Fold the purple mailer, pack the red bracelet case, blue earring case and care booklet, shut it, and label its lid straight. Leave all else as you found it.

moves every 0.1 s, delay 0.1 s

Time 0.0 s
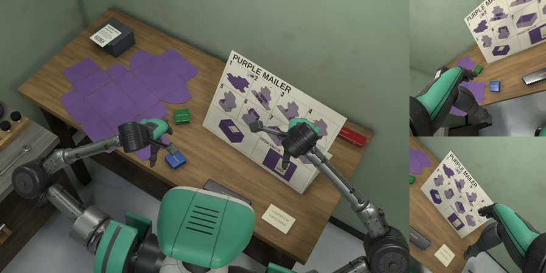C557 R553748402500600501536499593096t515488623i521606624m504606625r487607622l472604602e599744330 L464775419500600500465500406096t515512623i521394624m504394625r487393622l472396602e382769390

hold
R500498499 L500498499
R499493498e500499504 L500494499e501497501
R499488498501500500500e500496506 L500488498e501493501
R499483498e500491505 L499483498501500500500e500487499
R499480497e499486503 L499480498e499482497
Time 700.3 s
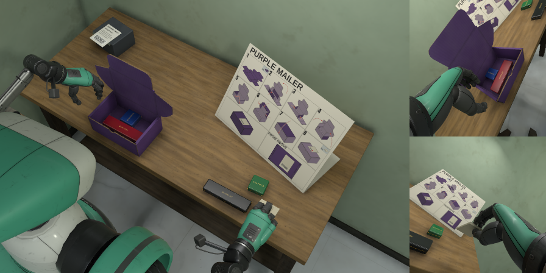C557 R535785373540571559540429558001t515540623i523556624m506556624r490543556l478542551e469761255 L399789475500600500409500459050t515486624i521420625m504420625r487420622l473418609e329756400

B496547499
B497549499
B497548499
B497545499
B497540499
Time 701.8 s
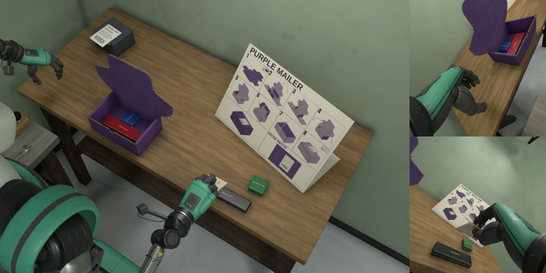C557 R500784393541571558540429558001t515540623i523556624m506556624r490543556l478542551e433761275 L364789496500600500409500459050t515486624i521420625m504420625r487420622l473418609e294756421

hold
hold
R500499500 L500499500
Re504503498 Le499504502
Re507506496 Le498509503
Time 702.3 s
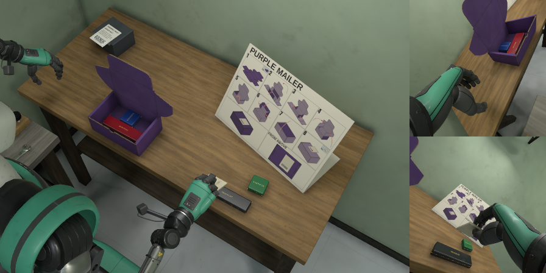C557 R500784393541571558540429558001t515540623i523556624m506556624r490543556l478542551e433761275 L364789496500600500409500459050t515486624i521420625m504420625r487420622l473418609e294756421

Re508509495 Le498512504
Re508508496 Le498511504
R500499500e506506497 L500499500e499508503
R500499500e503503499 Le500504502
hold
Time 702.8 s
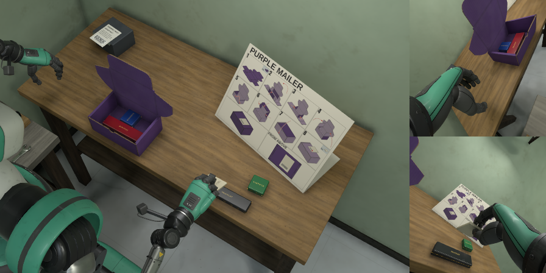C557 R499784393540571558540429558001t515540623i523556624m506556624r490543556l478542551e437765272 L364789496500600500409500460050t515486624i521420625m504420625r487420622l473418609e293761422

hold
hold
hold
L517503485501494499500r500502500l500501500
Rt503512495m499492496 L535506471501487498500t500494500i500503500m500502500r500503500l500503500
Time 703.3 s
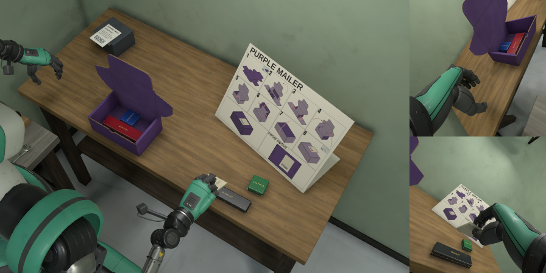C557 R500784393541571558540429558001t515540623i523556624m506556624r490543556l478542551e437765272 L364789495500600500409500458050t515486624i521420625m504420625r487420622l473418609e293761423

L543506464502485498500t500498500i500502500r500502500l500501500
L543505464502485498500t500496500i500502500r500503500l500503500
L542506464502485498500t501490498i500506499m500504499
L542506464501485498500t500498500i500504500m500504500r500503500l500503500
L542505465501485498500t500496500i500503500m500502500l500502500e531525485
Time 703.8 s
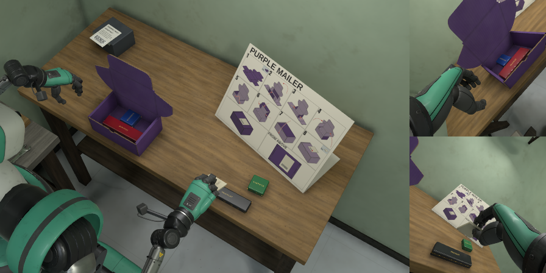C557 R500784393541571558540429558001t515539622i523556624m506555624r490543556l478542551e437765272 L387793476503600504424505435037t515477624i521426625m504424625r487424622l473422609e298770415

L542506466502485498500t500502501m500501501r500502500
L541508467502485498500t500499500i500501500m500501500r500502500l500502500
L537512470502487498500t500492498i500505499m500503499r500504500l500504500
L527520479501492499500t500499500i500503500m500504500
L517528490501496500500t500496500m500502500r500504500l500504500
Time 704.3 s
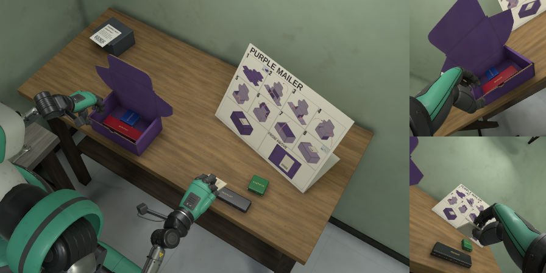C557 R500784393541571558540429558001t515539622i523556624m506555624r490543556l478542551e437765272 L408798459506600508443510418030t515473623i521430625m504427625r487428622l472426609e316781406

L510533496t500502501l500502500
L507533498t500498500i500504500m500505500r500504500l500504500
L505524499500500499500
Rt501512496m500493497 L503513499t500498500i500504500m500505500
L501505500t500496500m500500499l500501500
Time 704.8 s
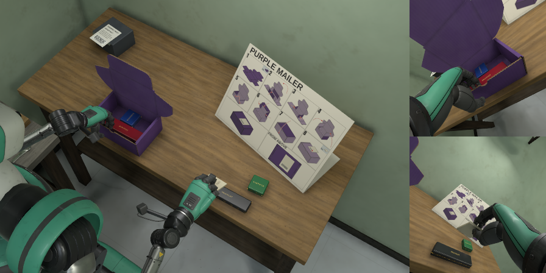C557 R500784393541571558540429558001t515539622i523556624m506555624r490543556l478542551e437765272 L413812458506599509445510417024t515472624i521433625m504433625r487434622l472431609e319784401

Lt500500501m500501500
Lt500496499i500503499m500502500
L500500500t501489497i500506499m500505500r500503500l500503500
Lt500499500i500502500m500503500
Lt500497500m500500499
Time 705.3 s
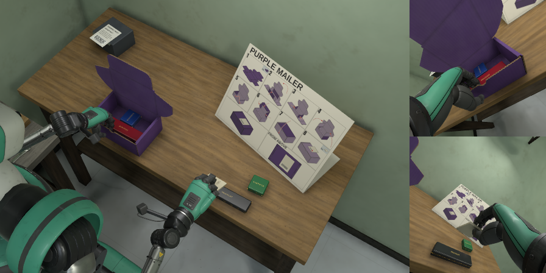C557 R500784393541571558540429558001t515539623i523556624m506555624r490543556l478542551e437765272 L413813458506599509445510417011t516464623i521439624m504437625r487435622l472433609e319784401

Lt499505502m500500501
Lt500497499i500502500m500501500r500503500l500503500
Lt499501501i500500501m500501501
Lt500499500i500499500
Lt501491497i500504498m500503499
Lt500497500i500505500m500505500r500503500l500503500
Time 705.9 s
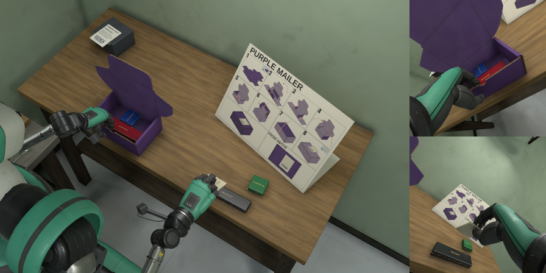C557 R500784393541571558540429558001t515539623i523556624m506555624r490543556l478542551e437765272 L413813458506599509445510417013t515466624i521438625m504438625r487439622l472437609e319784400

Lt500499500i500501500m500501500
Lt499505502i500498501m500501500
Lt500502501i500499500
Lt501493498i500505499m500503499
Lt502483494i499510497m500505498
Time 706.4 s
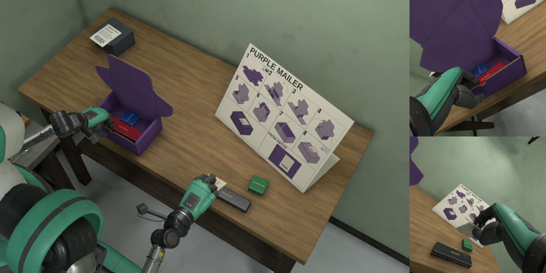C557 R500784393541571558540429558001t515539623i523556624m506555624r490543556l478542551e437765272 L413813458506599509445510417008t515464624i521440625m504441625r487442622l472440609e319784400

Lt502480492i499511496m500506498
Lt501486494r500505500l500505500
Li500509497
Lt502486494i500510497m501505498r501504498
Lt502485493m501505498r501505498l501502499
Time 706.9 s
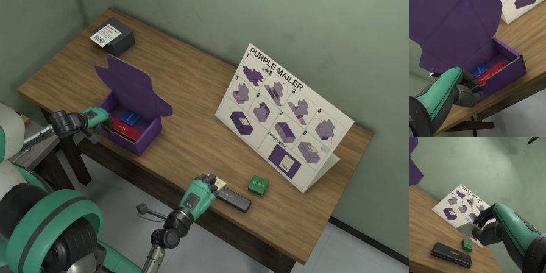C557 R500784393541571558540429558001t515539623i523556624m506555624r490543556l478542551e437765272 L413813458506599509445510417000t516458622i521445624m504444624r487444623l472444610e319784400

Lt501484493r500503499
hold
Ri499492497m500492496
hold
hold
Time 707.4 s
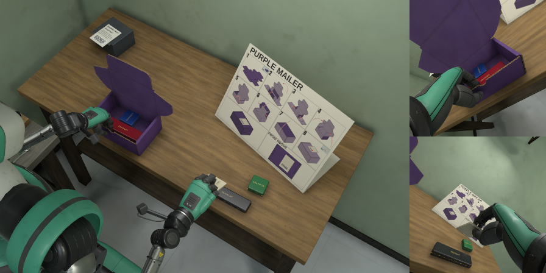C557 R500784393541571558540429558001t515539623i523556624m506555624r490543556l478542551e437765272 L413813458506599509445510417000t516458622i521445625m505445624r487445622l472445609e319784401

hold
Li499510496r501503499l500499500
L499499501
hold
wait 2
L507500497
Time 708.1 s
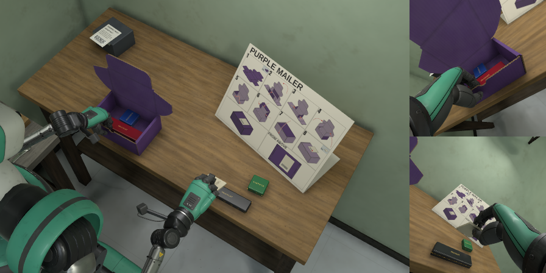C557 R500784393541571558540429558001t515539623i523555624m507555624r490543556l478542551e437765272 L412813458506599509445510417000t516458622i520445625m505445624r488445622l472444609e319784401

L515500493
L519499491
L519499492
L518500492
L518499492
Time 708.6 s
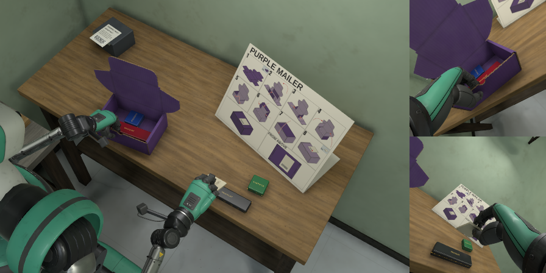C557 R500784393541571558540429558001t515539623i523555624m507555624r490543556l478542551e437765272 L420813454506599509445510417000t516458622i520444625m505446624r488447621l472444609e325785400

L517499492i500512495m500503499r500502499l500501500
L518499491500501500500e514501503
L518499492e512499510
L518500492e510498515
L518500492e510496516
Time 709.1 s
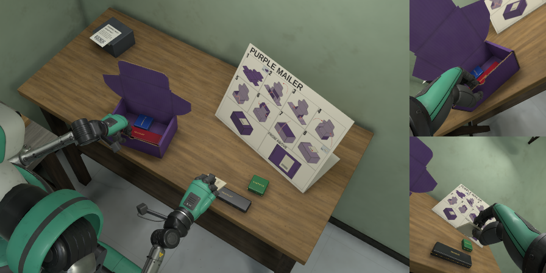C557 R500784393541571558540429558001t515539623i523555624m507555624r490543556l478542551e437765272 L430813450506599509445510417000t517458622i521444625m504446624r488449621l472444609e333786401

L516499492e510496515
L510499495e506497510
Rm499491495 L504500498
hold
hold
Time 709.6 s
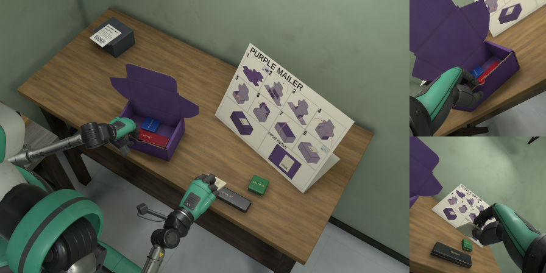C557 R500784393541571558540429558001t515539623i523555624m507555624r490543556l478542551e437765272 L435813448506599509445510417000t517458622i521444625m504446624r488449621l472445609e337784407

Lt500488495i500509496m500502499
Lt500496499i500503499m500501500
Lt500501500i500499500m500499500r500499500l500499500
Lt500501500m500499500r500498500l500498500
Lt500502500i500498500m500498500r500497500l500497500
Lm500498500
Lt500502500i500498500m500498500r500498500l500498500
Lt499504500i500497500m500496500r500494500l500495500
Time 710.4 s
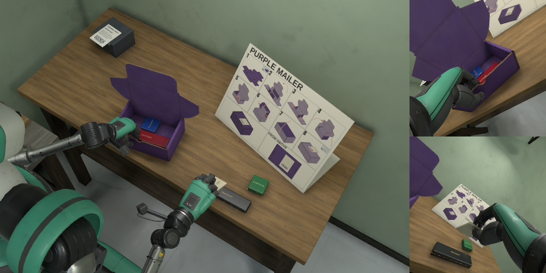C557 R500784393541571558540429558001t515539623i523555624m507555624r490543556l478542551e437765272 L435813447506599509445510417003t517461623i521441625m504444625r488446621l473442609e337784407

Lt499505501m500495500r500492501l500494500
Lt499505501m500496501
Lt499505501i500498500m500496501r500495501l500497500
L500497500t499505500i500497500m500496500r500496500l500497500
Rt502513496 L500492500t499504500m500498500
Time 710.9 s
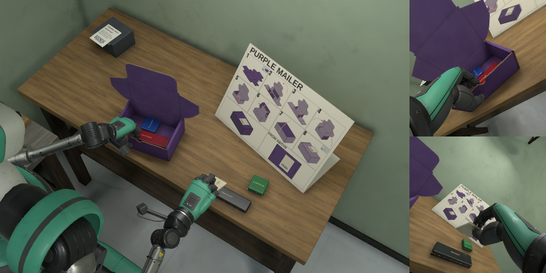C557 R500784393541571558540429558001t515539623i523555624m507555624r490543556l478542551e437765272 L435813447506599509445510417014t516467624i521438625m504438625r488437622l473435609e337784407

L499481500t500505500i500496500m500496500r500496500l500496500
L497471500
L493467504500503500500t500505500i500495500m500495500r500495500l500495500
L486470510499506501500i500497500m500497500r500498500l500497500
L474477519499510501500t500505500i500495500m500495500r500495500l500495500
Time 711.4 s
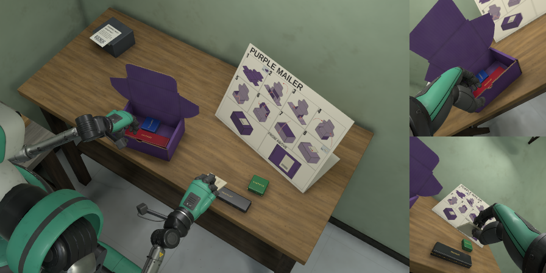C557 R500784393541571558540429558001t516539623i523556624m507555624r490543556l478542551e437765272 L434802448506599509444511418026t515474624i521433625m504432625r488432622l473430609e337784409

L465483527499513501500i500497500m500497500r500497500l500497500
L460485531499516501500t500505500i500495500m500496500r500495500l500496500
L459486532499516501500i500497500r500497500
L459486532499516501500t500505500i500496500m500496500r500496500l500496500
L460486531499516502500t500503500
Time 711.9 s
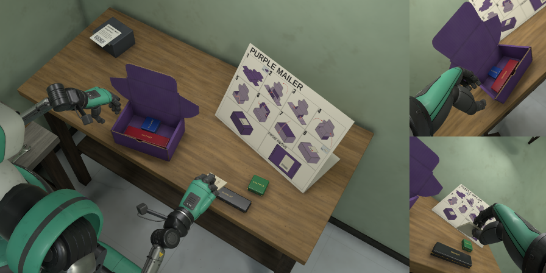C557 R499784393541571558540429558001t516539623i523556624m507555624r490543556l478542551e437765272 L416792461506600506425508434039t515480624i521426625m504426625r488425622l473424609e320778419

L460486531498516502500t500504500i500496500m500495500r500496500l500495500
L463487529498515501500
L477491518499509500500
L492497506
hold
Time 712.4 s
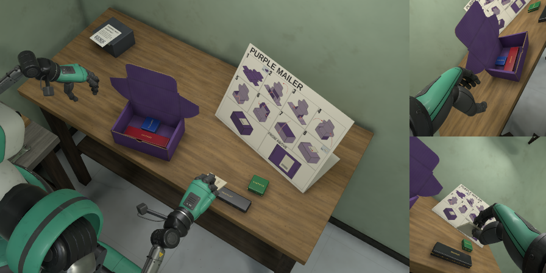C557 R499784393541571558540429558001t516539623i523556624m507555624r490543556l478542551e437765272 L398786476505600502411505456049t515485624i521421625m504421625r488421622l473418609e305767426

hold
hold
hold
B500497505
L500499500 B501487518
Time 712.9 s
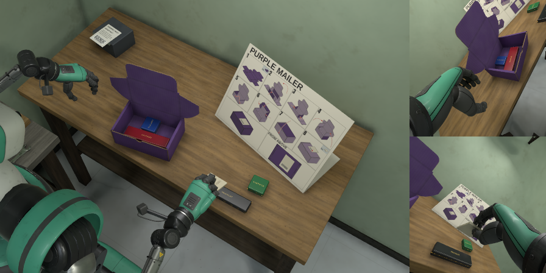C557 R500784393541571558540429558001t516539623i523556624m507555624r490543556l478542551e437765272 L398786476505600502411505455049t515485624i521421625m504420625r488421622l473418609e305767426

B502473535
B503463549
B503459555
B503461552
B502470540
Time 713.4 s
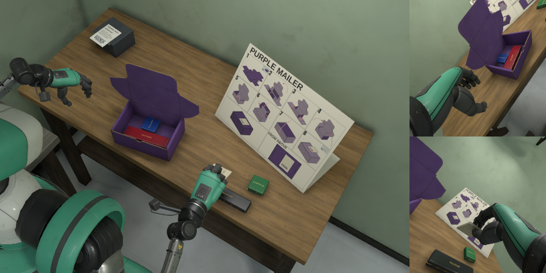C557 R506784401532571563532429563001t516539623i523556624m507555624r490543556l478542551e460765274 L393785470504600503417505444049t515485624i521421625m504420625r488421622l473418609e308767409

B502484523
hold
hold
hold
hold
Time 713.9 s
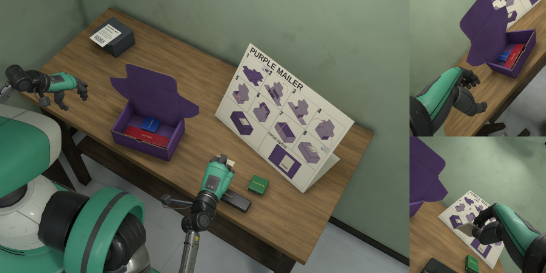C557 R508784408527571565527429565001t516539623i523556624m507555624r490543556l478542551e473765277 L391786468504600503422505437049t515485624i521421625m504420625r488421622l473418609e311767399

hold
hold
hold
hold
hold
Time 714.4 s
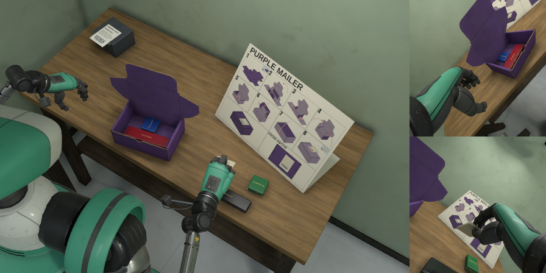C557 R509784407527571565527429565001t516539623i523556624m507555624r490543556l478542551e473765277 L391786467504600503422505438049t515485624i521421625m504420625r488421622l473418609e311767399

R500500500500499500500 L498500501
R496499506499492500500 L486503507499498501500
R492497512498486500500 L473506515498496502500
R490496514498482499500 L466508519498495503500
R489496515499481499500 L467508518498495503500
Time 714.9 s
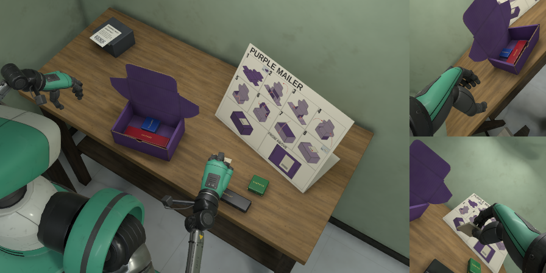C557 R506784410521571567520430569001t516539623i523556624m507555624r490543556l478542551e482761277 L385787470503600502424503435049t515485624i521421625m504420625r488421622l473418609e309766398

R489496515498481500500 L479505511
R489496515498482500500
R490496515498482499500
R490496515498482499500
R488496516498481500500
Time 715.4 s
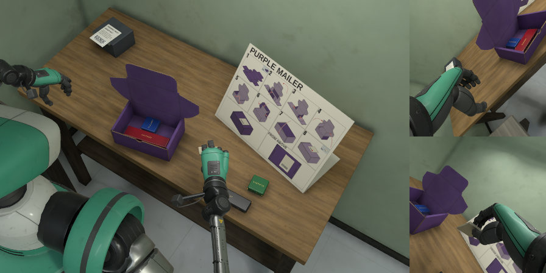C557 R500782418499574568494432573001t516539623i523556624m507555624r490543556l478542551e505746286 L376789475500600500427500432049t515485624i521421625m504420625r488421622l473418609e306764398

R488496516498482500500
R489496515499484500500
R488497514499485500500e515488527
R488498514499486499500e510497525
R486498515499485499500e506505525
